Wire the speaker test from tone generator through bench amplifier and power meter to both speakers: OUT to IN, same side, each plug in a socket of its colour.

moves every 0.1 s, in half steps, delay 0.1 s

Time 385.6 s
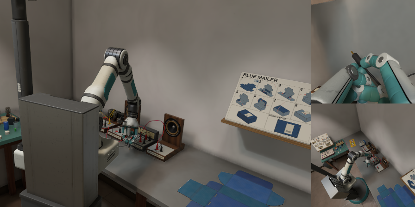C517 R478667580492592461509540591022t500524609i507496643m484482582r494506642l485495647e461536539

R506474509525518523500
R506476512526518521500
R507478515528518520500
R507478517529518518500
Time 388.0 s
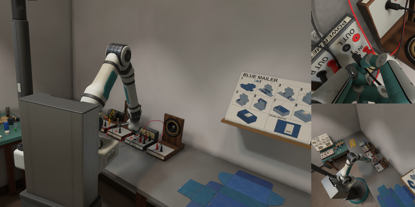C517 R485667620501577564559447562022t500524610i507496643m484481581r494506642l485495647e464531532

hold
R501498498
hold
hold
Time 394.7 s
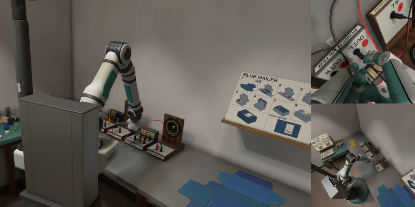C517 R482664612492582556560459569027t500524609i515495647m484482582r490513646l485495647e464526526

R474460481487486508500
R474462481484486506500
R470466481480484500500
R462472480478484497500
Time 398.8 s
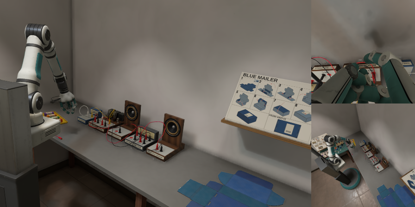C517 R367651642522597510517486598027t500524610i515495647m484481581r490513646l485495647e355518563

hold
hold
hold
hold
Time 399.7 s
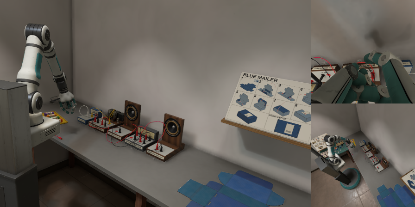C517 R367651642522597511517486598027t500524610i515495647m484481581r490513646l485495647e355518563

R477514484486488492500
R469520478481484489500
R464524474476480485500
R463526473474478484500
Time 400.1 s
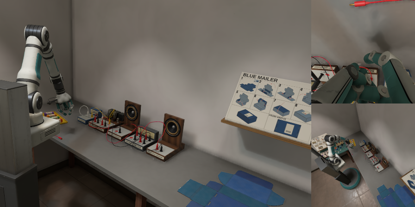C517 R362654639527596503507495600027t500524609i515495647m484482582r490513646l485495647e352520566

R463528473473478486500
R463528473473480486500
R463528473476480485500
R463528473476478485500
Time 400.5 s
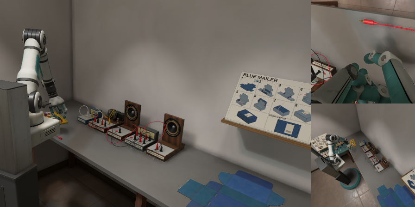C517 R353661632541591488490517598027t500524610i515495647m484481581r490513646l485495647e342527576

R464530474474478484500
R466532478473480486500
R468536482475480487500
R473538486476478485500
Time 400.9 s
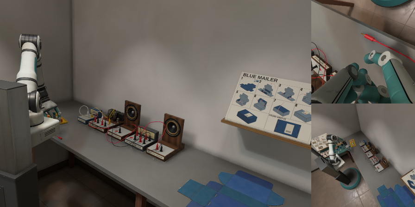C517 R346667628552583480479535591027t500524609i515495647m484482582r490513646l485495647e335534581

R477540491476480485500
R483540496478482487500
R491532499483486490500
R496522499489490495500
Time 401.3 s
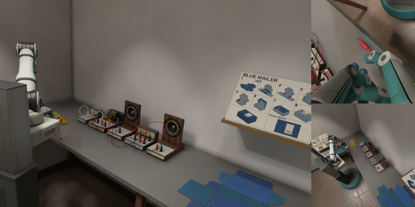C517 R341676626565572474470555578027t500524609i515495647m484482581r490513646l485495647e325548590

R500510500
hold
R501498498500500500500
hold
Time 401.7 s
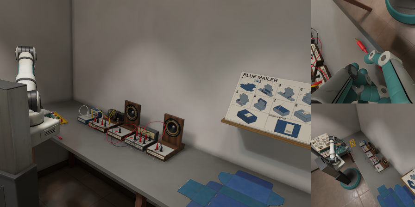C517 R341678626567570474469558575027t500524609i515495647m484482582r490513646l485495647e324550591

hold
R508506496500502497500
R520514492497502493500
R533526489495504487500
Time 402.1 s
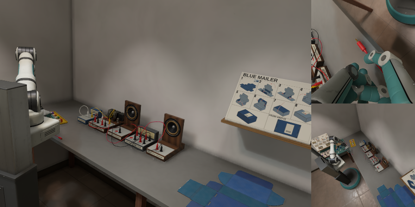C517 R342680626568568473471559575027t500524609i515495647m484482581r490513646l485495647e324551591

R540536485493506483500
R539538486494506484500
R533534489497504488500
R520530492497502493500
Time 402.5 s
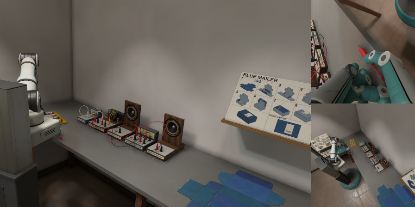C517 R350688623574558467481566573027t500524609i515495647m484482582r490513646l485495647e324562598

R512526494
R505518496
R502510497500500500500
R502506497i503503501r502503502
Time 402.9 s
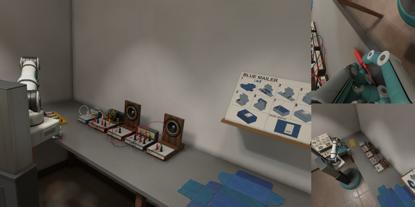C517 R352692623575557466483566573026t500524609i513493646m484482582r489511646l485495647e324566599

R502504497i505506501r504506502
Ri508509502r506510503
Ri509508503r505512504
Ri496511499r511500499
Ri489510492r513493492
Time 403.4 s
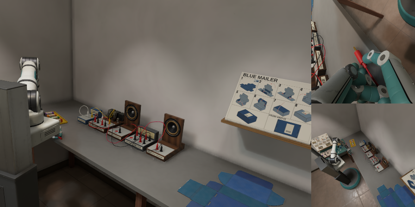C517 R352692623575557466483567573025t500524609i514493647m484482582r490510647l485495647e324567600

hold
Ri497506497r508498496
Ri500506499r507501498
Rr507502499
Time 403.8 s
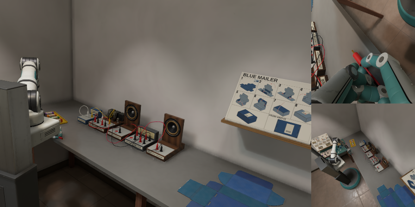C517 R352692623575557466483567573022t500524609i509496643m484482582r494506644l485495647e324567600

Ri501506500r506503499
hold
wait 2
Ri488505491r509490491
hold
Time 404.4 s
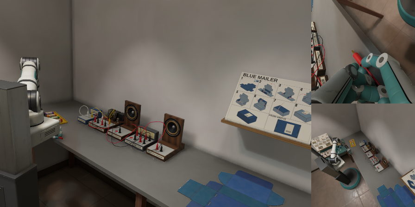C517 R352692623575557466483567573022t500524609i509496644m484482582r494507644l485495647e324567600

hold
Ri490506493r509492493
Ri490507493l500501500
hold
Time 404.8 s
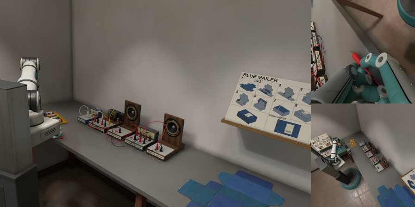C517 R352692623575557466483567573021t500524609i507495643m484482582r493505643l485494647e324567600

hold
hold
hold
R502490497
R505480496502502501500
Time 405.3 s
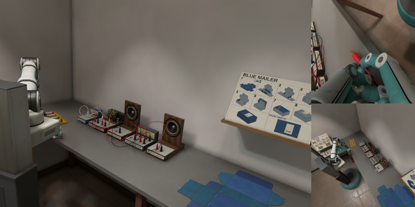C517 R352692623575557466483567573021t500524609i507495643m484482582r493505643l484494647e324566599

R513466495503504502500
R527456493502508504500
R551460487501514506500
R576470483501520508500
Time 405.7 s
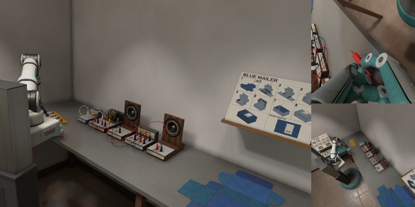C517 R355686622573559464484565574021t500524609i508495643m484482582r494505643l484495647e327560598

R592478477500526510500
R599484475500528510500
R599488475503528510500
R599490475505530511500
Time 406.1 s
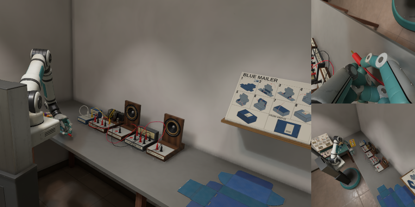C517 R373682617561564452493564576021t500524610i508495643m484481581r494505643l484495647e343552598

R600488473507530510500
R602488474509528511500
R600488473510528510500
R600490473511528508500
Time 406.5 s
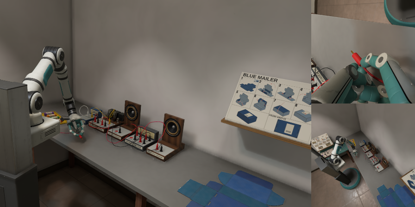C517 R394680612543571444505560580021t500524609i508495643m484482582r494505643l484495647e363547596

R600488473511528508500
R601488472511528508500
R600490471514526508500
R599488472515524506500
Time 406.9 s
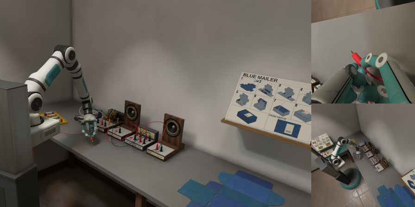C517 R416678606526578443519554582021t500524610i508495643m484481581r494505643l484495647e380544589

R599488472517522504500
R600490471518522503500
R600488471518522503500
R599488472516520502500
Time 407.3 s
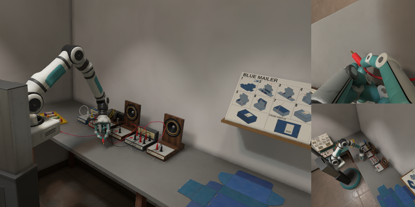C517 R437676601513585450531545584021t500524609i508495643m484482582r494505643l484495647e395542580

R599490472517518500500
R596490473518518498500
R595488470518516498500
R595490470518514498500
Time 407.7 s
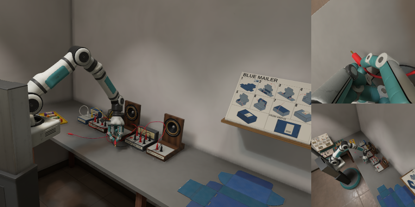C517 R461674594504592461545533583021t500524610i508495643m484481581r494505643l484495647e408542569

R594490471518514498500
R593488473520514497500
R587484481522512496500
R573480491527510497500
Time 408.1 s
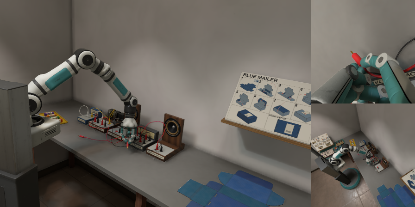C517 R479672589502596473553522582021t500524609i508495643m484482582r494505643l484495647e415544563

R549474508532506500500
R524468525536504501500
R501462540538504502500
R485460548538502502500
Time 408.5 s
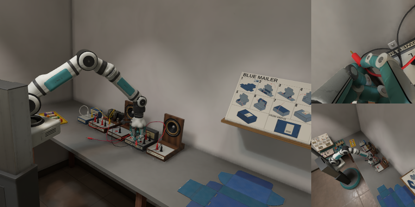C517 R491667593500600499558501582021t500524609i508495643m484482581r494505643l484495647e418542555

R474460553539500501500
R471458558540502499500
R467458563540502499500
R465460566538502498500
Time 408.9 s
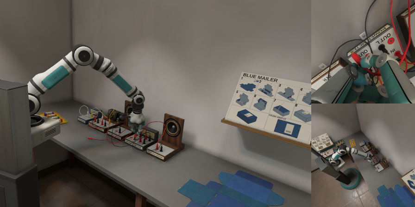C517 R486658606500596527559478578021t500524609i508495643m484482582r494505643l484495647e413535552

R465470566538504495500
R467486563538508495500
R476512551532510496500
R483540534526512499500
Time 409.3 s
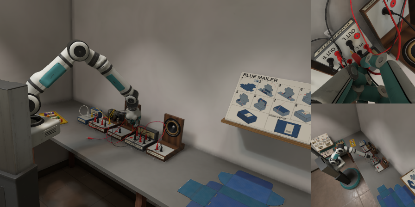C517 R480653621505585552561456566021t500524609i508495643m484482581r494505643l484495647e410533552

R489558519520512500500
R493560510514510500500
R495548507509508501500
R496530502506506499500
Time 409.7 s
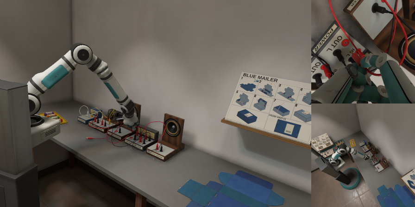C517 R478663625510579561565449556021t500524610i508495643m484481581r494505643l484495647e413537554

R497514500
hold
hold
hold
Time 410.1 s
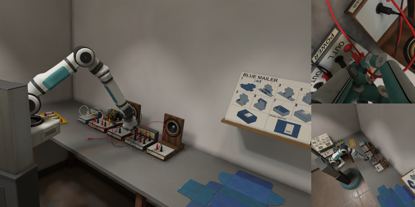C517 R478668626512577563566447553021t500524609i508495643m484482582r494505643l484495647e415540556

hold
hold
R496496502502500501500
hold
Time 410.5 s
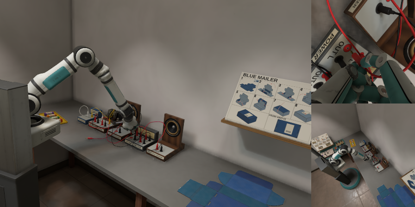C517 R478668626512577563566447553021t500524610i508495643m484481581r494505643l484495647e415540556

hold
hold
hold
R495506497494500501500
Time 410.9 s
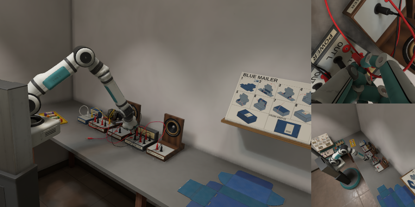C517 R478668626511577563567447553021t500524609i508495643m484482582r494505643l484495647e415540556

R496512495490500503500
R501512498
R504510501
R503508502
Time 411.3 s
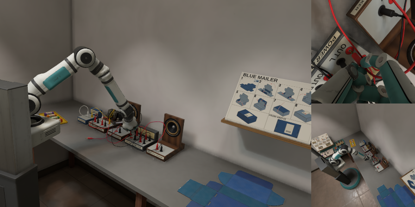C517 R478670626510580560567450555021t500524609i508495643m484482581r494505643l484495647e416541557

R503504502
R502504501
R497504498
hold
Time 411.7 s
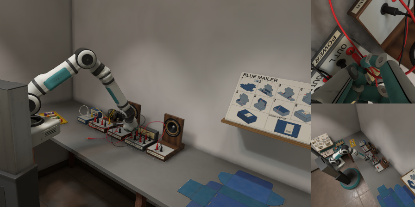C517 R479672626510580560567450555021t500524609i508495643m484482582r494505643l484495647e417542557

hold
hold
hold
hold
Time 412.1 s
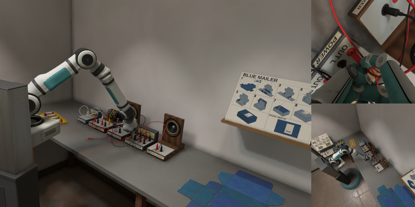C517 R478672626510580560567450555021t500524609i508495643m484482581r494505643l484495647e417542557

hold
R498500499
hold
hold
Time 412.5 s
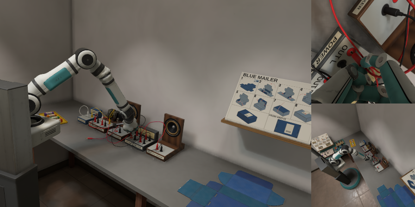C517 R478672626510580560567450555021t500524609i508495643m484482582r494506643l484495647e417543557

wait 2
R500502497
R500504497
R498510496
R498514496
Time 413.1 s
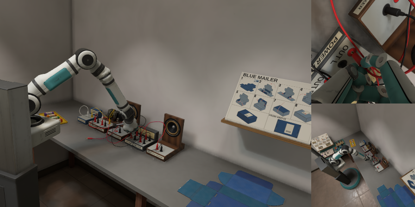C517 R479673626510580560567450555021t500524610i508496643m484481581r494506643l484495647e417543557

R498518496
R498518496
R497522493
R497524493
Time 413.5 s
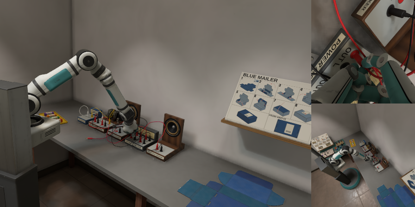C517 R479675626510579560567450555021t500524609i509497643m484482582r495507643l485495647e418545558

R496524492
R496528492
R496530495
R497530498
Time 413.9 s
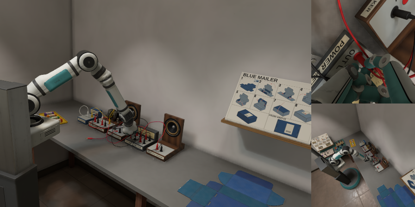C517 R478677624511579561567449554024t500524609i513502644m484482581r499511644l485495647e420546558

hold
hold
R497524500
R499520502
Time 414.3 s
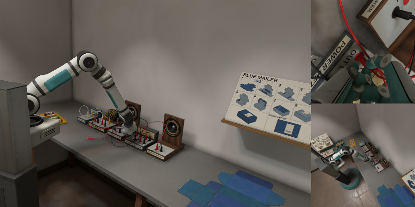C517 R478677624511578561567449554024t500524609i513503644m484482582r499512644l485495647e420546558

R499512504
R500504507
R500498507
R498496506
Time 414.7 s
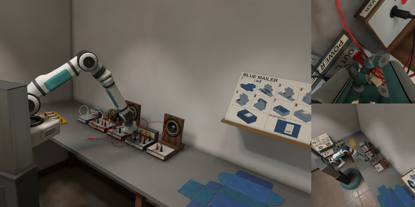C517 R479676625510579560567450555022t500524609i510498643m484482581r496508643l485495647e419545558

R498496503r507490493
R499496502i489506493
R498496499r509492493
Ri490507493
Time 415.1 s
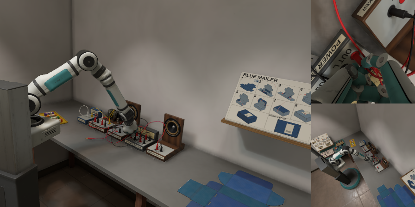C517 R479676626510580560567450555021t500524609i508496643m484482581r494506643l485495647e418545558

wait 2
Ri506498500r496505500
hold
Ri506498500r496505500
Ri506498500r496505500
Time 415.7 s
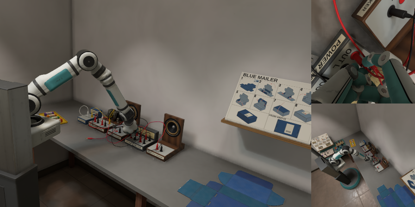C517 R478676626510580560567450555024t500524609i513495643m484482581r492509643l485495647e418545558

Ri504499502r497505503
Ri502500503r499503504
Ri499501502r501501502
Ri499501502r501500502
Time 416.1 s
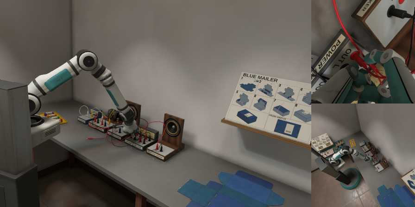C517 R478676626510580560567450555027t500524609i517494646m484482582r490514646l485495647e418545558

hold
hold
R497494490499500502500
R494488481498502503500
R488480469498508506500
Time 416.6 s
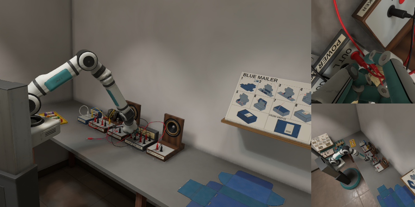C517 R478675625509580559568451555027t500524609i516495647m484482581r491514647l485495647e418543557

R482474463496514512500
R475474460494518518500
R470474463493520524500
R466476468491522526500
